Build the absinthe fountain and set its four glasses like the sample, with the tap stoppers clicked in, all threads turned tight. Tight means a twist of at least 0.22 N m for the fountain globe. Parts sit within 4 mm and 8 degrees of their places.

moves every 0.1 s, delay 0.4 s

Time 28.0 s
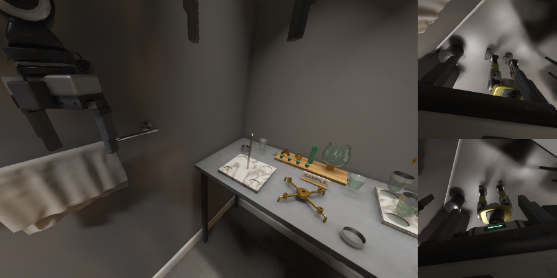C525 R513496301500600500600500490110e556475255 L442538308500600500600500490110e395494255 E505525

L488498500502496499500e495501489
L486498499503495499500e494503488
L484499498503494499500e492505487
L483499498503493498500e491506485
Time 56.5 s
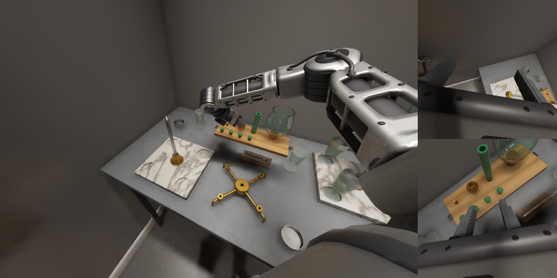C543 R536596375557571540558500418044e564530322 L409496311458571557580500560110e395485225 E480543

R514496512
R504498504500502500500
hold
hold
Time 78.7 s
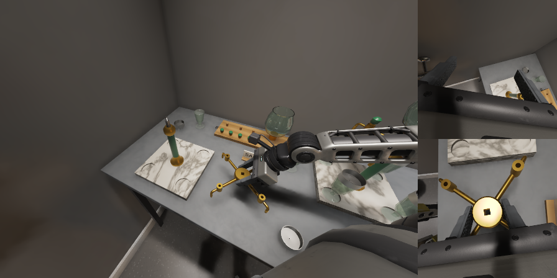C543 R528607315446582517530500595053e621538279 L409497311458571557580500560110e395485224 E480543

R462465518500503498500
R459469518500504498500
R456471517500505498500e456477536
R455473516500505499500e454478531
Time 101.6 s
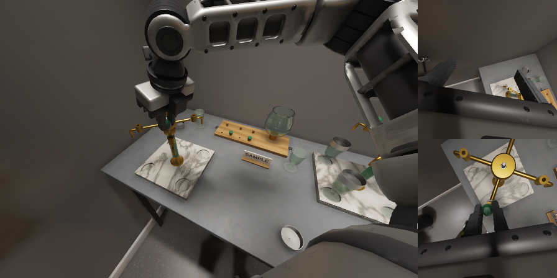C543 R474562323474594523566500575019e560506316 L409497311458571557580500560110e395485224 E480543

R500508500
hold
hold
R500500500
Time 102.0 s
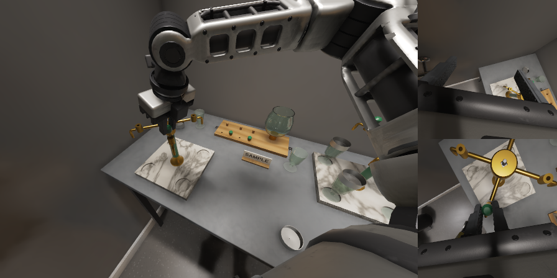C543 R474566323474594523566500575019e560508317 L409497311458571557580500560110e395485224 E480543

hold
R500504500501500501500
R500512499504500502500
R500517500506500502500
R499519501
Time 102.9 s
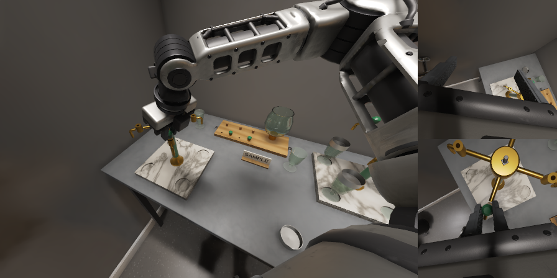C543 R474570323471591529566497575019e560510318 L409497311458571557580500560110e395485225 E480543

R500493501492500496500
R500491501
R501492500
hold
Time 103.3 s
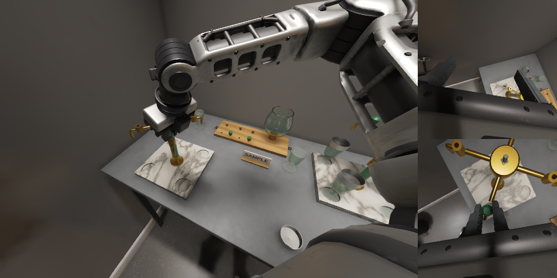C543 R474571323472592528566498575019e560510318 L409497311458571557580500560110e395486225 E480543

hold
hold
R501497499501500501519
hold
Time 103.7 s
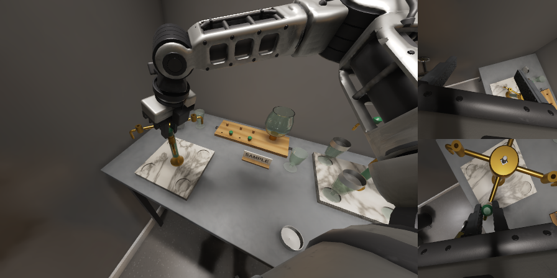C543 R474569323474594521566501575019e560509317 L409497311458571557580500560110e395485224 E480543

hold
hold
R502492499
R507476494
R517473499
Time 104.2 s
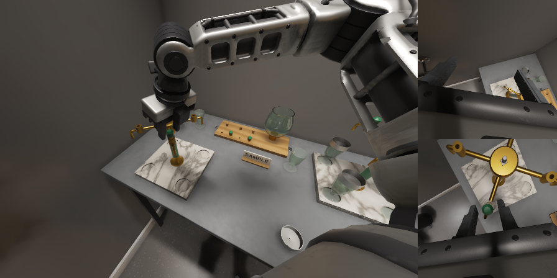C543 R475568323473594522565501576038e561509317 L409497311458571557580500560110e395485224 E480543

R530488511
R538506524500499499500e538510495
R542517531e539517495
R541523532e537520494
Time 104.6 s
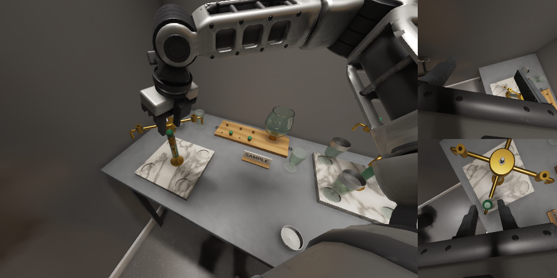C543 R477562322473594522566501576038e562507316 L409497311458571557580500560110e395485224 E480543

R539527532e532522494
R535530534e527521494
R532532535
R530534535499500499500
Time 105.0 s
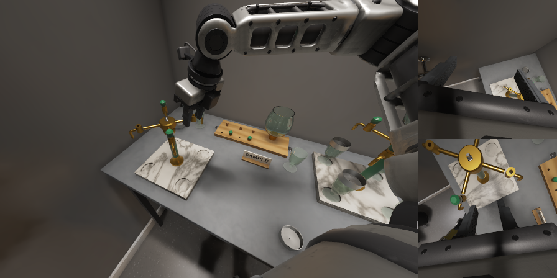C543 R493564332474594522565500576038e577510314 L409497311458571557580500560110e395485224 E480543

R528535535
R526536536
R524536537
R524535538501501500500
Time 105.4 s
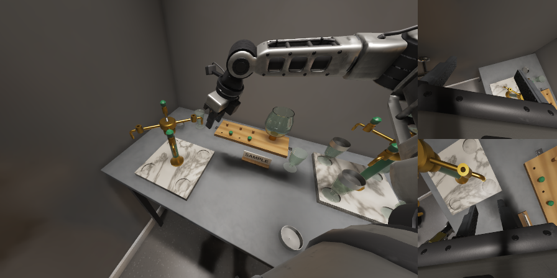C543 R508578346474594522565500576038e589520311 L409497311458571557580500560110e395485224 E480543

R525534539e497514503
R526533539e493513505
R526532540e490515506
R523529536e487516507
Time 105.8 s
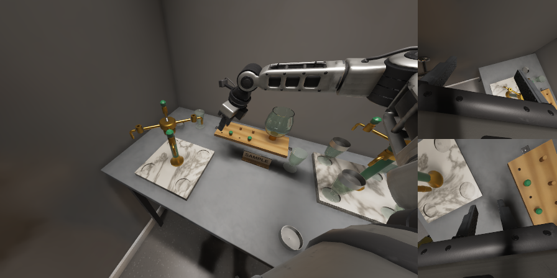C543 R519593362474594521565501576038e592528311 L409497311458571557580500560110e395485224 E480543

R519525530501501501500
R512518520
R505508510501500500500
hold
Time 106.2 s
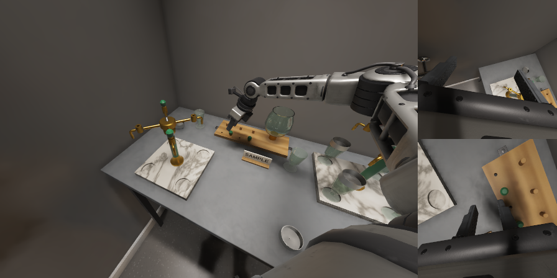C543 R531607379475594521565500576038e590534313 L409497311458571557580500560110e395485224 E480543

hold
hold
R496515503
R492528507
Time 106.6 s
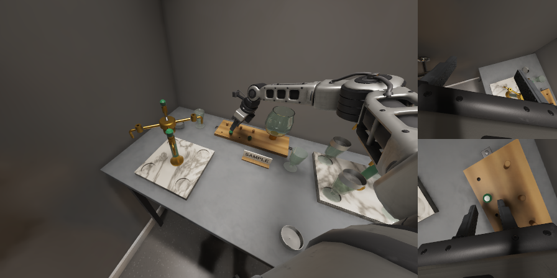C543 R535613386474594522566500576038e586539315 L409497311458571557580500560110e395485224 E480543

R491530507
R493521506
R497511502
hold
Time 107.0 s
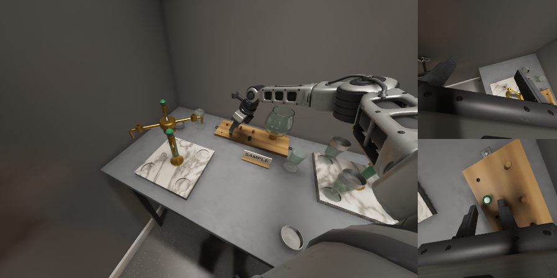C543 R534617387474594522565500576038e584540316 L409497311458571557580500560110e395485225 E480543

R500500500
hold
R500500500500500500462
hold
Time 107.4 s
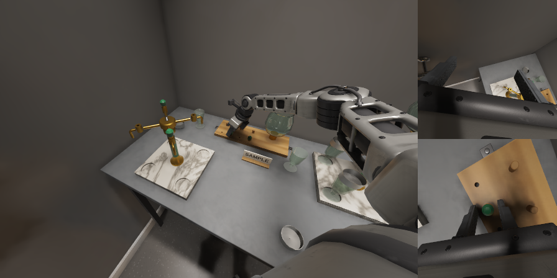C543 R532625388474594522566500576038e578546318 L409497311458571557580500560110e395485224 E480543

hold
R500500500
R500498500
R500489500
R499478500
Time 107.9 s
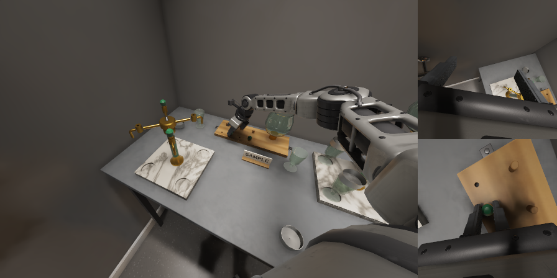C543 R532625388474594522566500575019e578546318 L409497311458571557580500560110e395485224 E480543

R492467497e506480499
R484460494e503476501
R474458490e499476502
R467461486499499500500e495480502
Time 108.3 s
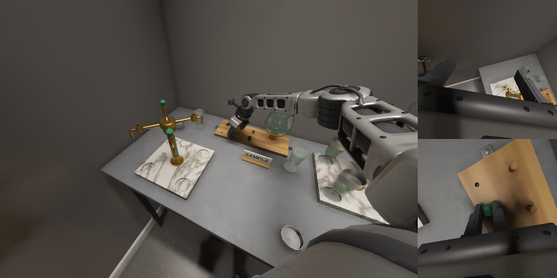C543 R532623388474594522566500575019e579545317 L409497311458571557580500560110e395485224 E480543

R463462484e491481503
R462464484500499500500e488480503
R461465484
R461465483
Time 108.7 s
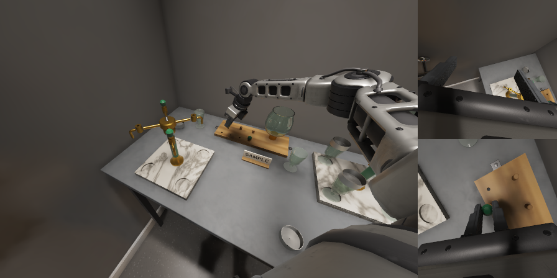C543 R525607386474594523566500575019e580536318 L409497311458571557580500560110e395485224 E480543

R462465482
R462465481500500501500
R462466480501500501500e481480500
R462467479e479479499
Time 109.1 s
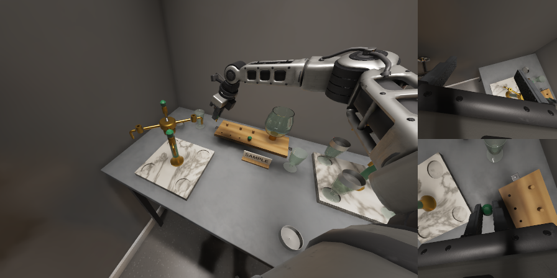C543 R509592380474594522565500576019e576529319 L409497311458571557580500560110e395485224 E480543

R461470477500500501500e476481499
R460473475
R459476473
R458480471500501500500
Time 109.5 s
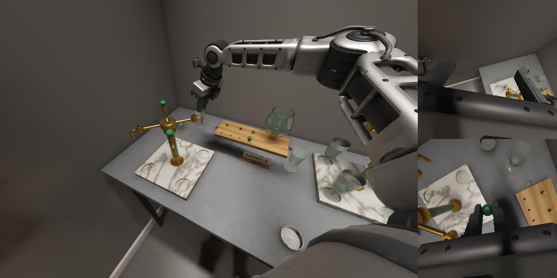C543 R493577372473594523565500576019e568521320 L409497311458571557580500560110e395485224 E480543

R458485469
R458490468e466488493
R458495467e465490492
R459499466e464495492
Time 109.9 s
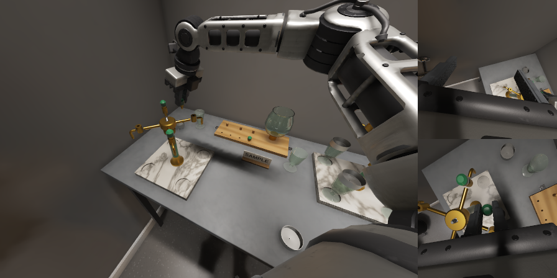C543 R475565361473593523565500576019e556514319 L409497311458571557580500560110e395485224 E480543

R466504470499500499500e469498492
R475506476
R487504487
hold
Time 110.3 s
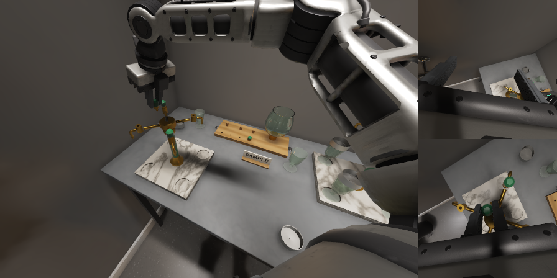C543 R457560348473593523566500575019e542509317 L409497311458571557580500560110e395485224 E480543

R500500500
hold
hold
R500502500
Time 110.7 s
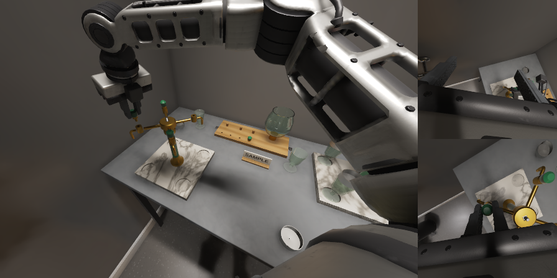C543 R446562337474594523566500575019e532509314 L409497311458571557580500560110e395485224 E480543

R500505500
R500510500
R500514500
R501514500499500500500
R501511500
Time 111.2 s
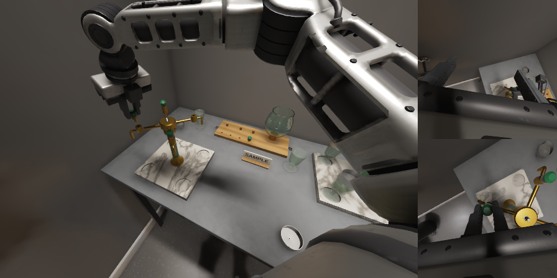C543 R446562337474594523566500575019e531509314 L409497311458571557580500560110e395485224 E480543

hold
hold
hold
R498508500502500497500
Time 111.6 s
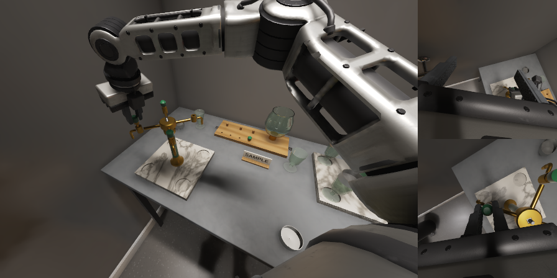C543 R446567337474594522566500575019e531511315 L409497311458571557580500560110e395485224 E480543

R497516500502500494500
R497519501502500495500
R498521501500500497500
R498522501
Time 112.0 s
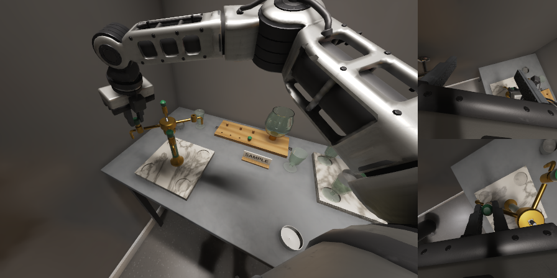C543 R446569337474594522566501575019e532512315 L409497311458571557580500560110e395485224 E480543

R499520501498500499500
R500508500497499502500e506501502
R502496500496499505500e513496503
R502492500
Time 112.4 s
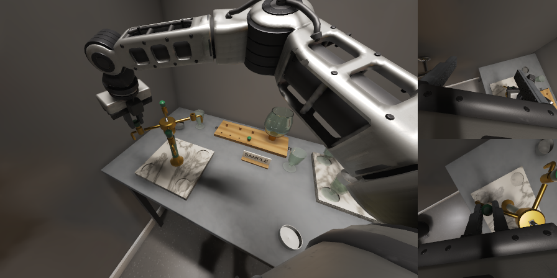C543 R445571338479594526566494575019e527513315 L409497311458570557580500560110e394486225 E480543

R501492500498500503500
R500494499500500500500
R500496499
hold
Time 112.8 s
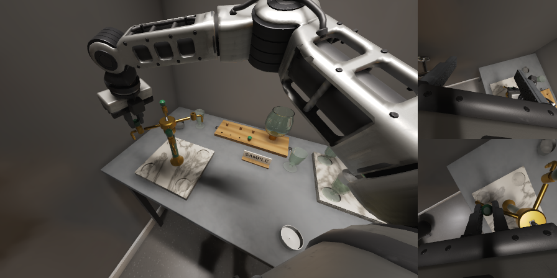C543 R446570337476594524566498575019e530511315 L409497311458571557580500560110e395485224 E480543

hold
R500498500501500500519
hold
hold
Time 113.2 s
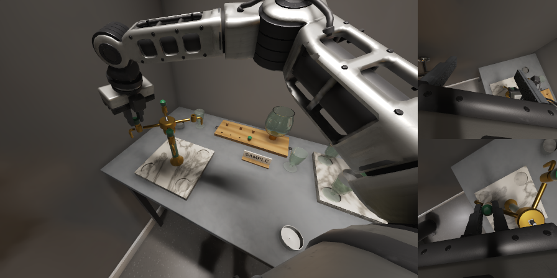C543 R446569337474594522566501575019e532511315 L409497311458571557580500560110e395485224 E480543

hold
R501498499500500499500
R505484496
R511471493500501500500
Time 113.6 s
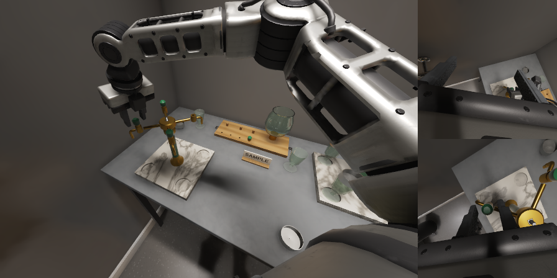C543 R446568337473594522566501575038e532511315 L409497311458571557580500560110e395485224 E480543

R523474496500506500500
R536486501500512500500
R548498505500515500500e540487502
R555505507500515500500e546491501
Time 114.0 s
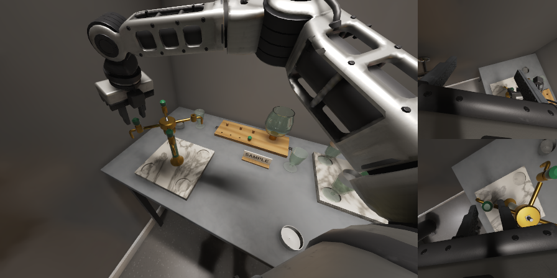C543 R447563336474594522566500575038e532509315 L409497311458571557580500560110e395485224 E480543

R557510507499514499500e547496500
R557514508499514499500
R555518509499514499500
R554521509500514500500
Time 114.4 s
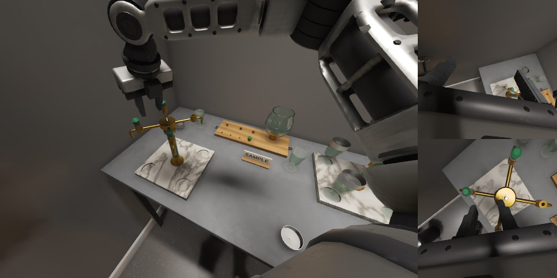C543 R464559337478594527578500563038e545504315 L409497311458571557580500560110e395485224 E480543

R552524511500515500500e539510495
R551527512499515499500e535511494
R548529515499515499500e531514494
R546532517500515499500e528517495
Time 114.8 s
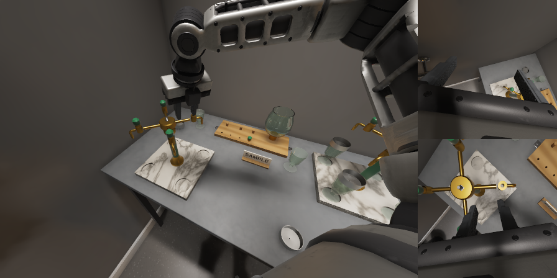C543 R488565340484594530589501545038e565504314 L409497311458571557580500560110e395485224 E480543

R543534520500516500500e523519496
R541535522500516500500e520518496
R540534524500515500500e516516496
R540533526500515499500e514522498
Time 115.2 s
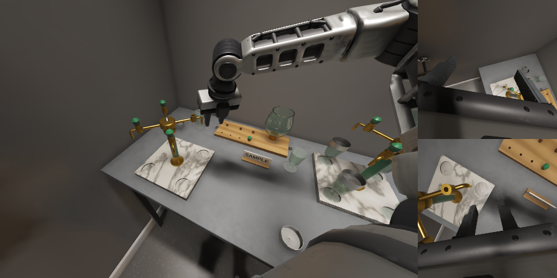C543 R509577345491594532597501524038e581509312 L409497311458571557580500560110e395485224 E480543

R539533528501515499500e514525498
R540533529501515500500
R539531530501514500500
R538530528500514500500
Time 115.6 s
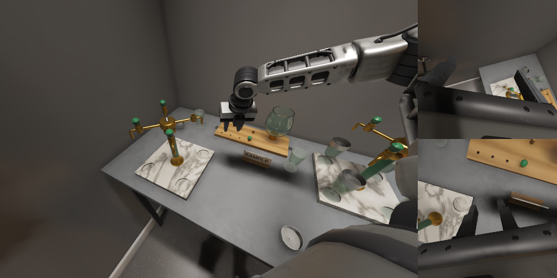C543 R527592355499594533600501502038e590517310 L409497311458571557580500560110e395485224 E480543

R534527524500512500500
R527522518501510500500e501516501
R515512510501506499500
hold
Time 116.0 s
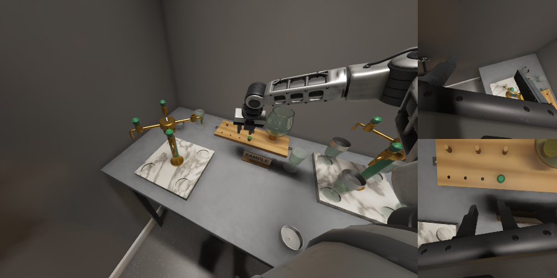C543 R544606367507594533598500480038e595526309 L409497311458571557580500560110e395485224 E480543

R499499501
hold
R500502501
R502514505
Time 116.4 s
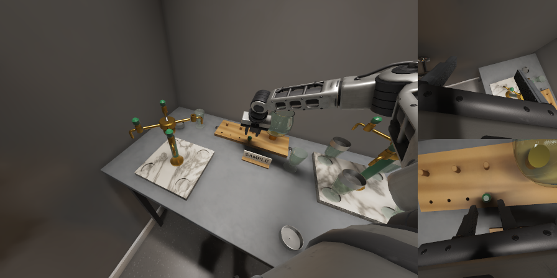C543 R554613373511594532595500468038e595532310 L409497311458571557580500560110e395485224 E480543

R503527510
R503529510
R502522507
R501511503
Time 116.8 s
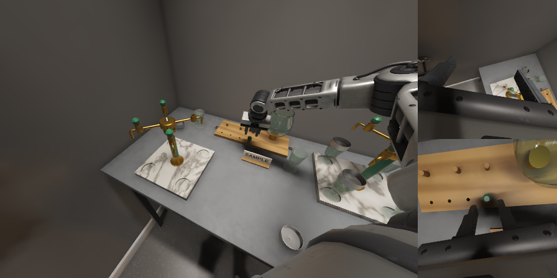C543 R554614374511594532595500468038e595532310 L409497311458571557580500560110e395485224 E480543

hold
hold
hold
hold
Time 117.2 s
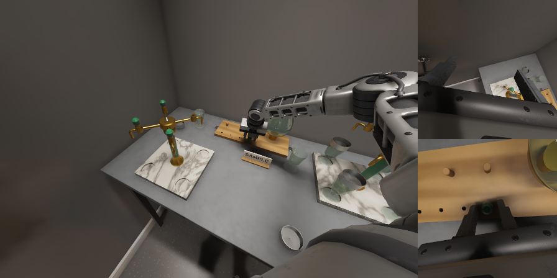C543 R555625377511594532595499468038e591537312 L409497311458571557580500560110e395485224 E480543

hold
R501500500
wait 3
R500500500500500501462
hold
R500500500500500500500
hold
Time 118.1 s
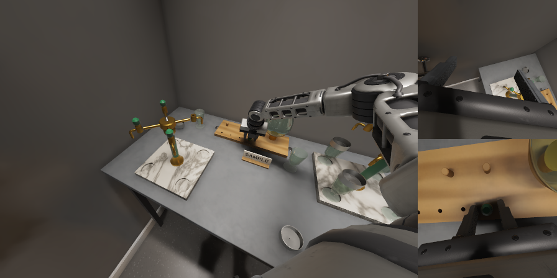C543 R555625378511594532595500468038e591538313 L409497311458571557580500560110e395485224 E480543

R500495500
R500484500
R495472498
R485462494e504482497
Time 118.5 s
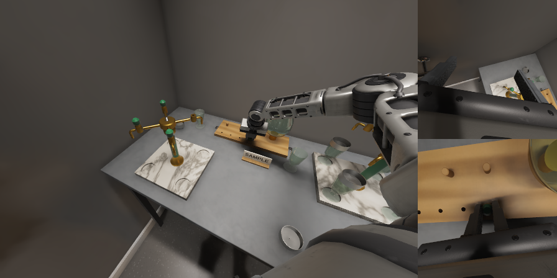C543 R555625378511594533595500468019e591538312 L409497311458571557580500560110e395485224 E480543

R474458490e498478500
R466459486501500499500
R461462484
R459462485
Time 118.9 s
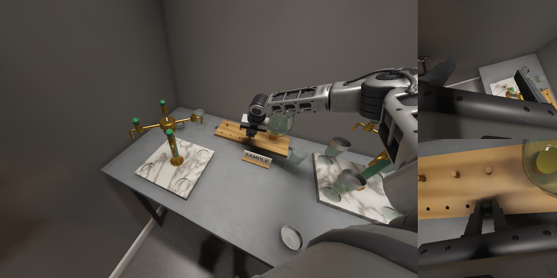C543 R554617377511594533595500468019e592535311 L409497311458571557580500560110e395485224 E480543

R460462485
R461461485
R461460485501500500500e477477505
R462459485
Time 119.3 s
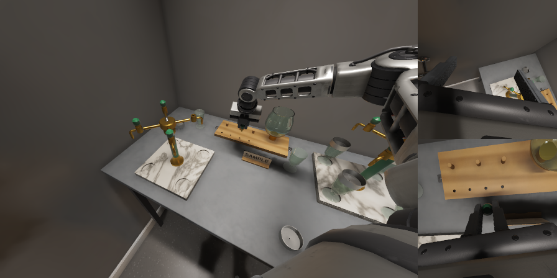C543 R539599371512593534595500468019e590527312 L409497311458571557580500560110e395485224 E480543

R463459485
R462461485
R459464484499500500500
R456469482
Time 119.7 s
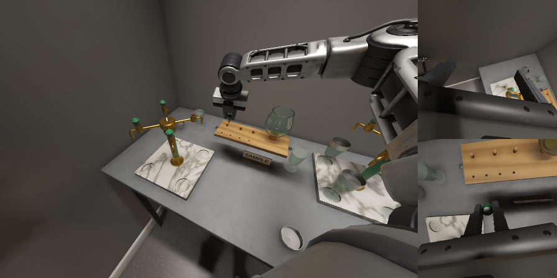C543 R522582365512593535595500468019e581519315 L409497311458571557580500560110e395485224 E480543

R456478482499500500500e461487501
R459490483499500500500e463491500
R470498488499500501500e473496500
R486501494
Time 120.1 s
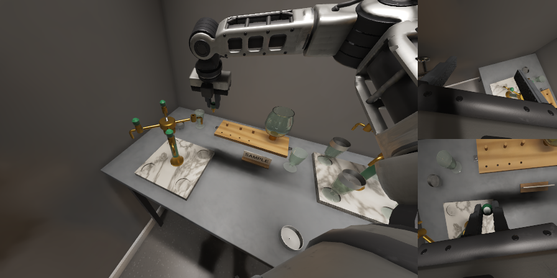C543 R505566358512593534595500468019e569511317 L409497311458571557580500560110e395485224 E480543

hold
hold
hold
R500502500
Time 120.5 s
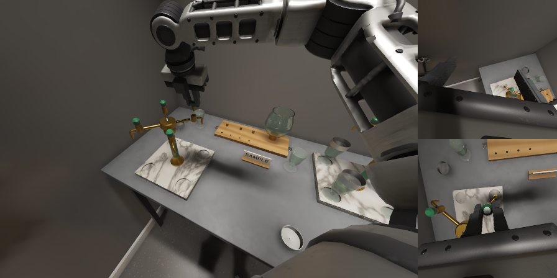C543 R490562352512594533595499468019e554507317 L409497311458571557580500560110e395485224 E480543

R500505501499500500500
R500510501
R500514500
R500514500
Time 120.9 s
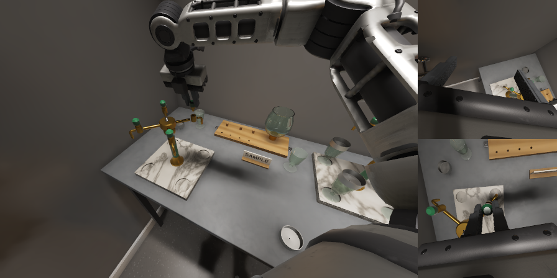C543 R490562352511594533595500468019e554507317 L409497311458571557580500560110e395485224 E480543

R500510500
R500506500
hold
hold
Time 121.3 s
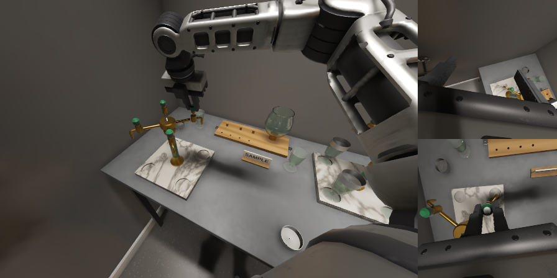C543 R490567352511594532595500468019e554509318 L409497311458571557580500560110e395485224 E480543

hold
R501508501499500503500
R502516502498500505500
R502518503498500505500
